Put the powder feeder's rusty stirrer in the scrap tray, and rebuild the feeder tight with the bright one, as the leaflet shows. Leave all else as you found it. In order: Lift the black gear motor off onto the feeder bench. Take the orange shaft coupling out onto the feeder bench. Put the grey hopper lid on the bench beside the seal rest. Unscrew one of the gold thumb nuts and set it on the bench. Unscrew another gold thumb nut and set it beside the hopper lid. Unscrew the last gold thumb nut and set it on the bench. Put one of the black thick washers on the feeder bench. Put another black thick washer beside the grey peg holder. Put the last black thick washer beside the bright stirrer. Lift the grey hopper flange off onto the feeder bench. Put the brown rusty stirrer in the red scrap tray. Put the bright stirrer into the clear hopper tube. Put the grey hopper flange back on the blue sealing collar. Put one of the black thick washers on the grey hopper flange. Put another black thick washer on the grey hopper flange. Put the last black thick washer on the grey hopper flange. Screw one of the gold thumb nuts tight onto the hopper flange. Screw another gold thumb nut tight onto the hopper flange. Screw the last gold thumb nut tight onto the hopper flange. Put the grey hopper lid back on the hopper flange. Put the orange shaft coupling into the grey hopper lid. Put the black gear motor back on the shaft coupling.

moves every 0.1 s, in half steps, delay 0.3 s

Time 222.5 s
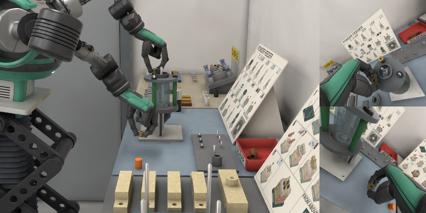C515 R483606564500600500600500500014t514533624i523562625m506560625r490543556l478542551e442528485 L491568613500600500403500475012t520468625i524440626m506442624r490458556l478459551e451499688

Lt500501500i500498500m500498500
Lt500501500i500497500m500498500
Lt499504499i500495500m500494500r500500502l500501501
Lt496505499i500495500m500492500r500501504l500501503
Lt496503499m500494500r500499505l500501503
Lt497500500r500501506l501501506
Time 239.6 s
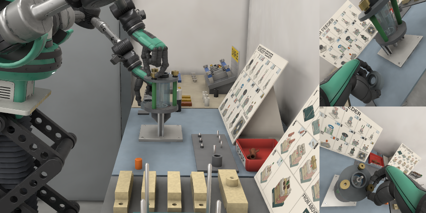C515 R492567593500600500593500462014t515529624i523559625m506558625r490540565l479539559e459502519 L484606644500600500406500534033t515484624i515419625m506455563r490458556l478458551e419532722

R500498500500526500500r500500497l500500498
R500500500500552500500e512494547
R500500500500566500500r500501497l500501498
R500498500498568501500e503478562
R499500498498564501500t506519494m499489495l500501498
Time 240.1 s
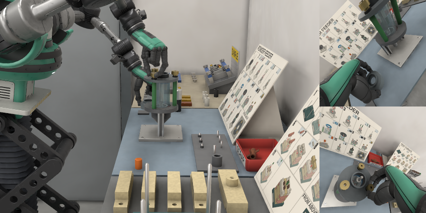C515 R492567593500600500590500456013t515530624i524559625m506558625r490540560l479539555e459502521 L484606644500600500406500534033t515484624i515419625m506455563r490458556l478458551e419532722

R500498500497556500500e503492549
R500498500500536500500t509519494r499501499l500501499
Rt509521493i497491497m500488495l500501499
Rt510524492i497490496m500487494r499501499
Rt510527490i497488495m500485493r500502499
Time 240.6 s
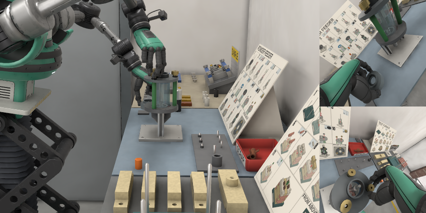C515 R492567593500600500552500415012t511531624i524558625m506558625r491541557l479540552e461499534 L484606644500600500406500534033t515484624i515419625m506455563r490458556l478458551e419532722

hold
Rt511527490
Rt508521493i498491497m498489495
Rt502507498i499497499m499496498
Rt499500500i500501500m500501500r500499500 Lt505456485r500499500
Rt500499500m500502500
Rt501498500i500502500m500502500
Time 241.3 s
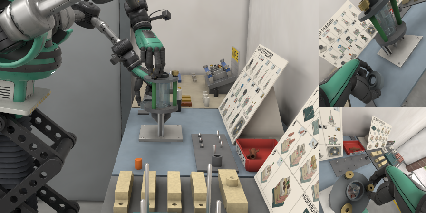C515 R492567592500600500547500412013t512530624i524558625m507557625r490543556l478541551e461499535 L484606644500600500406500534033t515484624i515419625m506455563r490458556l478458551e419532722

Rt501498500i500502500m500502500
R500500500t501497500i500504500m500503500
Ri500503500
Rt500499500
Rt501502500i500502500m500503499r500499504l500500503
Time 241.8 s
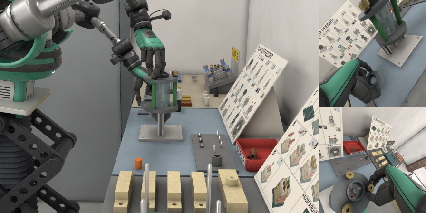C515 R492567593500600500547500412019t511527624i525561625m507561626r490542556l478541551e461499535 L484606644500600500406500534033t515484624i515419625m506455563r490457556l478458551e419532722

R500500500500494500500t502502500i499502500l500499503
R500500500500462500500t503502500m499502500r500499507l501498506
R500498500500426500500r500499505
R499498498502406499500r500499504l501499504e481492428
R499498498502408499500l500500502
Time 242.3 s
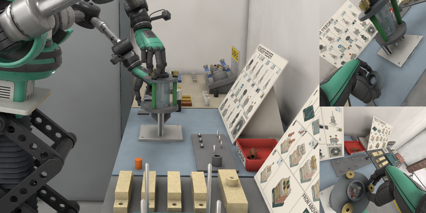C515 R492567593500600500551500414023t513527624i524565625m507565625r490541560l478541554e461499535 L484606644500600500406500534033t515484624i515419625m506455563r490457556l478458551e419532722

R499498498502442499500
R500498500502478499500
R501500502500496500500
Rt500502500i500498500m500497500r500500502l500500501
Rt501500500i500496500m500494500
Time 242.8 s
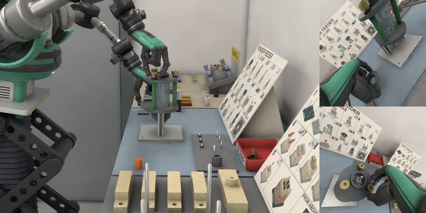C515 R492567593500600500593500462023t515527624i524566625m506566626r490540565l479539559e457498520 L484606644500600500406500534033t515484624i515419625m506455563r490457556l478458551e419532722

Ri500496500r500500501
Ri500496500m500494499
Ri500496500m500494500
Ri500495500m500497500
Ri500495500m500500499
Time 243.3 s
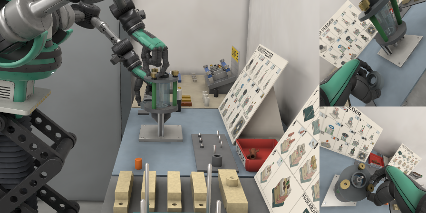C515 R492567593500600500593500463019t515527624i524562625m506560626r490540566l478539560e457498520 L484606644500600500406500534033t515484624i515419625m506455563r490457556l478458551e419532722

Rt501511498i499496499m500495497r500500499l500500499
Rt502521494i498492497m499490495r500500497l501500497
Rt502522493i498492496m499489495
Rt502519494r500500497
Rt502520494i498490496m500489496r500500497l501500498
R500498500500504500500t502519494r500500497l500500498
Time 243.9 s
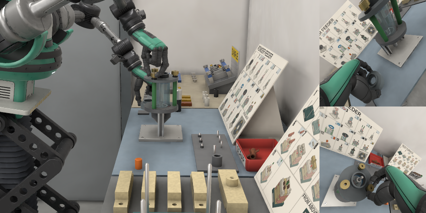C515 R492567593500600500593500463014t515529624i524559626m506558625r490540564l479539558e457498520 L484606644500600500406500534033t515484624i515419625m506455563r490457556l478458551e419532722

R500498500500528500500r500500497l500500498
R500500500500552500500r500500497l500500498e509490547
R500500500500566500500
R500498500498568501500t505523493i498489496m499488494r500501498l500501498
R500500500498566501500t508525491i498488495m499486493l500501498
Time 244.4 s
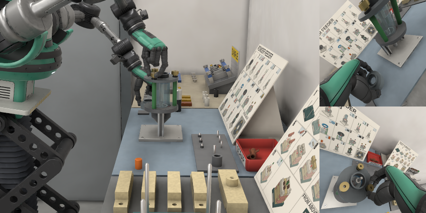C515 R492567593500600500587500451013t514529624i524559625m507557626r491540560l479539555e458498521 L484606644500600500406500534033t515484624i515419625m506455563r490457556l478458551e419532722

R500500500498558501500t510528490i497487495m498484492
R498498501500536500500r499501499l500501499
R498498501500514500500t511528490
Rm501486493r499501499l500501499
hold
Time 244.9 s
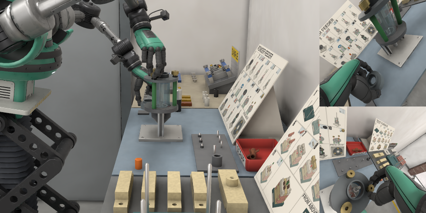C515 R492567593500600500549500413012t510530624i524557625m506557626r491541558l479540552e461499534 L484606644500600500406500534033t515484624i515419625m506455563r490457556l478458551e419532722

Rt512527489i498486494r500501499
hold
Rt511532486i497483493m499484491r500502499
Rt512540480i495479490m498480488
R504500502500504500500t512541478i494478489m498479487r500501500
R504500502500516500500
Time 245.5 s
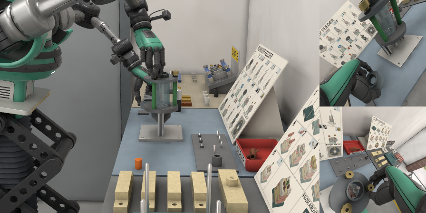C515 R491567592500600500547500412011t512531624i525558625m506556626r490542556l478542551e461499535 L484606644500600500406500534033t515484624i515419625m506455563r490457556l478458551e419532722

R504500502500530500500m498482489e496488524
R505500503500536500500m499484490e491478530
R505498503500536500500t513541478e489476534
R507498502500532500500e491482527
R507498502502526499500
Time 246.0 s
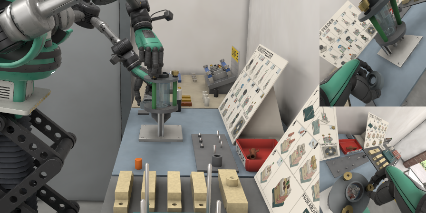C515 R491567592500600500538500407010t512531624i521559625m506553624r490543556l478542551e461499537 L484606644500600500406500534033t515484624i515419625m506455563r490457556l478458551e419532722

R507498502500516497500
Ri498474488m499485491
R511498501
hold
Rt515538479i495472486m500499500 Lt503456485
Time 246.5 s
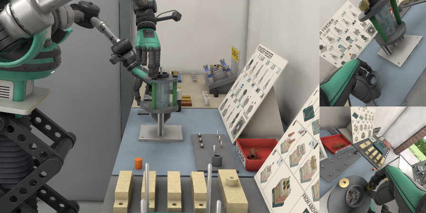C515 R490567592500600500515500401008t511533623i521560625m506552624r490543556l478542551e460496543 L484606644500600500406500534033t515484624i515419625m506455563r490457556l478458551e419532722

Rt514536480i495473487m500494496
R504502499500500500500
Rt515537480i494473486
hold
hold
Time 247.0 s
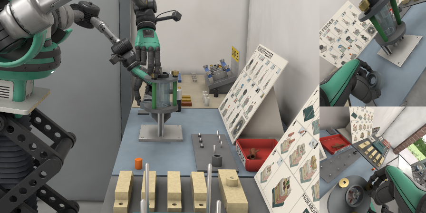C515 R490567593500600499514499401002t512534623i525560626m505543619r490543556l478542551e460496543 L484606644500600500406500534033t514484624i515419625m506455563r490457556l478458551e419532722

R502500499500500500500
hold
hold
Rt513536481
R500500500
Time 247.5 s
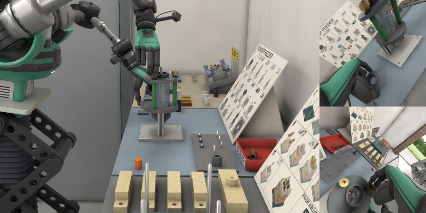C515 R490567593500600499514499401002t513535623i523561626m505542619r490543556l478542551e460496543 L484606644500600500406500534033t514484624i515419625m506455563r490457556l478458551e419532722

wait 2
R504500499
Rt512534482i496471486m500496497
Rt507520492i498483494m500498498 Lt505456485
Rt501502500i500498500m500499500
Rt500499500i499501500m500501500
Rt500499499i499501499m500502500
Rt501499499i499502499m500503500
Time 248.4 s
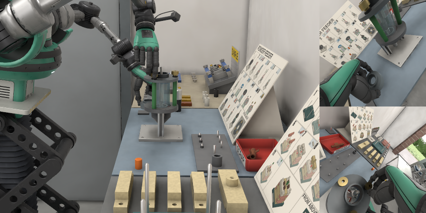C515 R489567593500600498514498401002t516535623i524562626m505541618r490543556l478542551e460495543 L484606644500600500406500534033t514484624i515419625m506455563r490457556l478458551e419532722

Rt501499500i500502500m500503501
Rt501493501i500507500m500515504r500499502l500499501
Ri501504500m500519506r500498506l501498505
Ri501501499m501522505r500499504l500499504
Rt500499501i501498500m501513504r500497504l500499503
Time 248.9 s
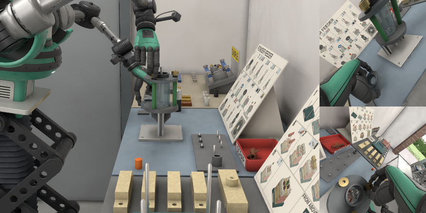C515 R490567593500600499514499401008t514531623i523565626m505544618r490543556l478542551e460495543 L484606644500600500406500534033t514484624i515419625m506455563r490457556l478458551e419532722

R502490499t500501501i500498500m501505502r500498504l500500502
R510470500503500500500e491484495
R513450497m500499500l501500502e479466499 L499490498t506456485
R508440491502496499500r500500502e474458493 L501470494500502500500
R500450474500488500500r500501502l500500502e476464473 L501444492500504500500
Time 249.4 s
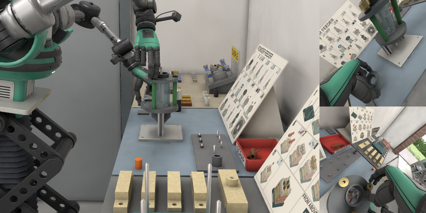C515 R490567593500600499514499401027t515526624i524568626m506568626r490540562l478540556e460495543 L484606644500600500406500534033t514484624i515419625m506455563r490457556l478458551e419532722

R494474451500476500500e478472443 L503416488500504500500
R494498431500468500500e468470428 L505402483500506500500
R493506421502464499500l500500501e462472420 L505392481500506500500
R493510421500462500500e464484416 L505390478500506500500
R492514425500462500500e469502410 L509390473500506500500
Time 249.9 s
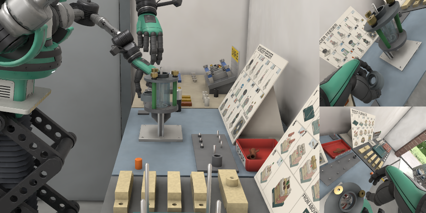C515 R491555588500600500522500402026t515526625i524567626m506567626r490540566l478540558e454487537 L485596643500600500407500536033t515484624i515419625m506455563r490457556l478458551e418529722

R491520428500464500500e474518406 L513398459501508502500
R492526429500464500500l501499500e473526409 L518410439501508502500
R492534435499464498500 L525430419500508500500
R491542441499462498500 L529454405500506500500
R491546446500462500500e471556416 L530472400500506500500
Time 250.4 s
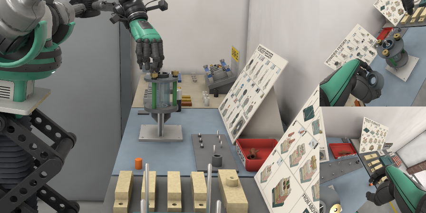C515 R489559568500600500553500415026t515527625i524567626m506567626r490540566l478540559e445485514 L487568636500600500409500541033t515484624i515419625m506455563r490457556l478458551e422521720

R491552451500464500500e471570416 L530480400499506498500
R493560452500464500500e469584420 L526494413499506498500
R494564457500464500500e463590425 L517514438
R498566458502464499500e455592434 L511528466
R505566461502464499500e447592440 L504538486
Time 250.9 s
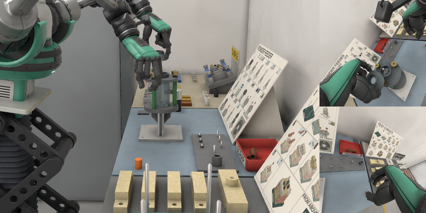C515 R487570553500600500578500437026t515527625i524567626m506567626r490540566l479539559e438497493 L494556613500600501412500547033t516484624i515419625m506455563r490457556l478458551e443508704

R506566459502464499500e438586447 L500532497
R502568455500464497500e426582454 L498520501e502510503
R492568455500462497500e416574462 Le500500503
R481564454502462499500e408560474 Lt503456485
R475558459500466500500e414542479
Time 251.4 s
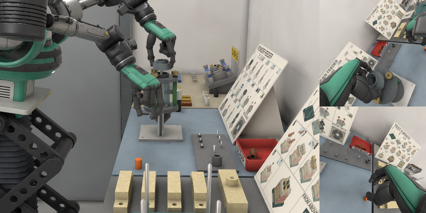C515 R488587542499600500594501466026t515527625i524567626m506567626r490540566l479539559e426520476 L497563603500600501412500548033t516484624i515419625m506455563r490457556l478458551e450509696

R477548467502474499500e432528488
R485534481502482499500
R493516491 L501500502
hold
hold
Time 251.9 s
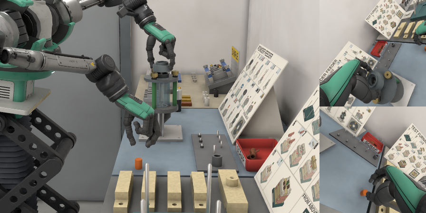C515 R484603532500600500600500496026t515527625i524567626m506567626r490540566l479539559e405533469 L497564603501600500412500548033t515484624i515419625m506455563r490457556l478458551e450509696

hold
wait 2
R503500500
hold
R501500502
hold
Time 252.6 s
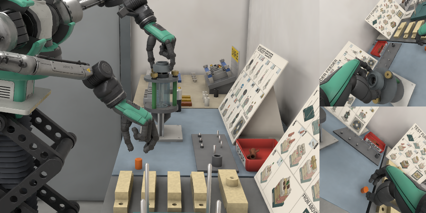C515 R483605530500600500600500500026t515527625i524567626m506567626r490540566l479539559e402534469 L497564604501600500412500548033t515484624i515419625m506455563r490457556l478458551e450509696

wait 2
Rt500497500i500505501m500497498
Rt499486502i498517503m499485487
Rt500472501i495529501m499476468
Rt500467498i494531497m500481457
Rt501475496i494521495m501492465
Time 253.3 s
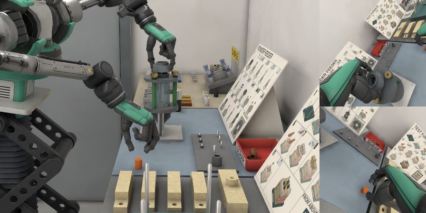C515 R483605531500600500600500500026t515526625i524568626m506567625r490540566l479539559e403534469 L497564604501600500412500548033t515484624i515419625m506455563r490457556l478458551e450509696

Rm501499484
Rm501500495
Rt500498500i499504499m500501497
hold
Rt499512502i499494501 L499500498
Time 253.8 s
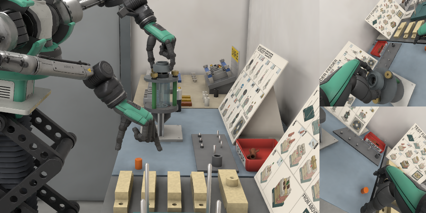C515 R483605531500600500600500500068t515490623i516602625m506543577r490540566l479539559e403534469 L497564604501600500412500548033t515484624i515419625m506455563r490457556l478458551e450509696

Rt500516501i500488501 L496504498
Rt500514499i500485497 L496508498
Rt500509494i500489493 L497510500
Rt500510488i500489486 L497510500
Rt501511485i501488486 L498512501
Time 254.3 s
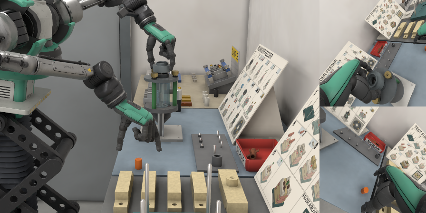C515 R483605531500600500600500500058t515498625i515597626m506544574r490540566l479539559e403534469 L497564603501600500412500548033t515484624i515419625m506455563r490457556l478458551e450509696

Rt501510488i501489490 L500508500
Rt501512493i501490496 L500504500
Rt500506497i501496498m500500499r500500499
Rt500502499i500498500m500499500r500500499
Rt500501500i500498500r499500500
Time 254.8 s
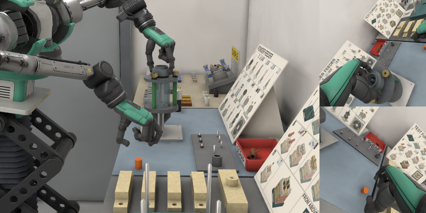C515 R483605531500600500600500500029t516516609i516576609m506544574r490540566l479539559e403534469 L496567603501600500412500548033t515484624i515419625m506455563r490457556l478458551e450510696

Rr500500501
Rt500503500
Rt501507498i501493497m500501499r500500499l500501499 L498498501
Rt501501500i500501500m500501500r500500499l500500501
Ri500501500l500500501
Rr500500501l500500501
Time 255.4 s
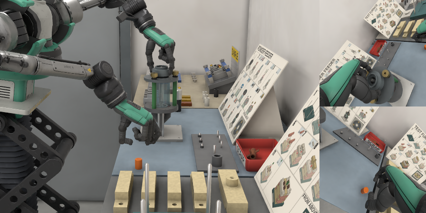C515 R483605531500600500600500500018t516523607i517569608m506543574r490540566l479539559e403534469 L496567603501600500412500548033t515484624i515419625m506455563r490457556l478458551e450510696

hold
L500500500
L500506500
L500514500
L500516500
L500514500
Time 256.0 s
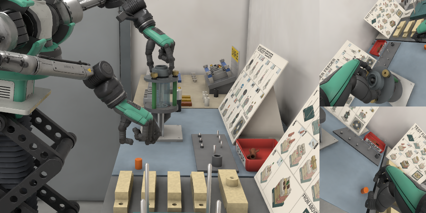C515 R483605531500600500600500500017t517524607i517569607m506544574r490540566l478539560e403534469 L496567603501600500412500548033t515484624i515419625m506455563r490457556l478458551e450510697

L500518500
L500520500
L500520500
L501518502
L501508502t505455484i507550482e498496501
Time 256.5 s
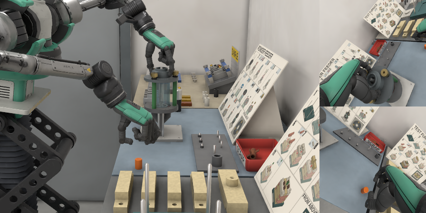C515 R483605531500600500600500500017t517524607i517569607m506544574r490540566l478539560e403534469 L496569603501600500412501548033t514484624i515419625m506455563r490457556l478458551e451511696

L501500502e497492500
L500498500
hold
hold
hold
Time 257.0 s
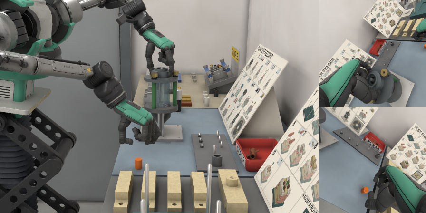C515 R483605531500600500600500500017t517524607i517569607m506544574r490540566l478539560e403534469 L496569603501600500412500548033t514484624i515419625m506455563r490457556l478458551e450510696

R499516498 Lt504465490i505540489
R499536496 Lt501488499i501514499
R501548494 Lt500501500i499500500
R501550494 Lt499501500i498498500
R499542496 Lt500501500i500498500
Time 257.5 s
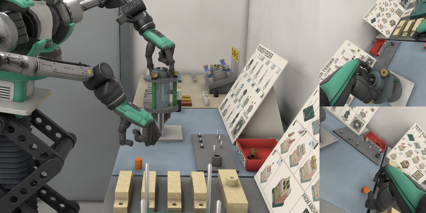C515 R483607530500600500600500500017t517524607i517569607m506544574r490540566l478539560e403534469 L496569603501600500412500548033t515485624i516419625m506455563r490457556l478458551e450510696

R499530498 Lt500501500i500498500
R498516501 Lt500505499i500495500m500500502r500501501l500501501
R498506501 Lt500510499i500490500m500501506r500500503
Lt500508500i500493500m500502507r500501504l500501504
Rt500503500i500498501 Li501498500m500501507r500502507l501501503
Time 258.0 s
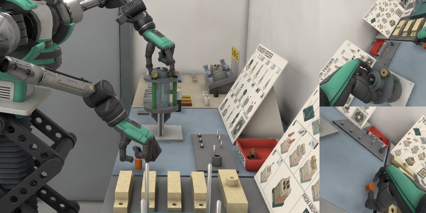C515 R483617530500600500600500500017t517524607i517569607m506544574r490540566l478539560e407535470 L496569603501600500412500548038t514488624i515415625m506455563r490457556l478458551e450510696

Rt500505500i500496501 Lt500500501i500503500m500500505l501501506
Ri500495501 Li500504500m500499504r500501505
Rt500503500i501495500 Lr500500502l500501504
Rt500502500i501494500 Lt501499500r500500502l500500502
Rt500502500i501494500
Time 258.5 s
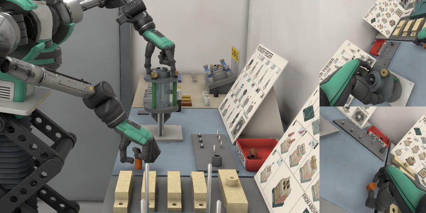C515 R483618530500600500600500500013t517527607i517567608m506544574r490540566l478539560e407535470 L496569603501600500412500548048t514496624i515409625m506457572r490460564l479460556e450510696

Rt500502500i500494500
Rt500500499i500498498r500500499
R500500500t500502498i500497497m500500498r500500498l500500498
Rt501505497i501495496m500500497r500500497l501500497
Rm500500497r500500497 L500496500
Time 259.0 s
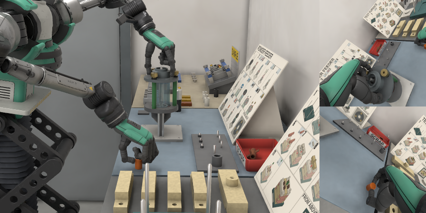C515 R483618530500600500600500500008t517529607i518560609m506544574r490540566l478539560e407535470 L496569603501600500412500548046t515495625i515411625m506456574r490460566l479461559e450510696

Rt500506498i501493498m500500497r500500497l501501497 L500480500
R500496500t500505498m500500497r500500497 L500460503
R500480500i501493497m500500497r500500497l501500498 L501442507
R501460504m500500497r500500497l500500498 L504436518500498500500
R503440513 L512458547500492500500e471492528
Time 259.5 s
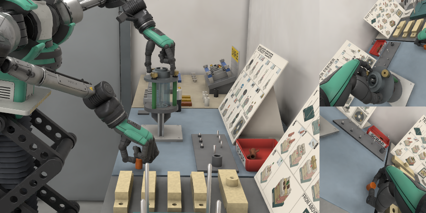C515 R483618530500600500600500500006t518531606i518561608m506544570r490540562l479540556e407535470 L496566603501600500412500548046t515495625i515411625m506456574r490460566l479461559e450510696

R506426521m500500497r500501497l500500498 L519486579500486500500e459506545
R520414535 L524504601500482500500e451522557
R530410548m500500497l500501498 L527510608500482500500e447524555
R529408556e560476514 L527514608501482502500
R522408557m500501498r499501499 L526518607501480502500
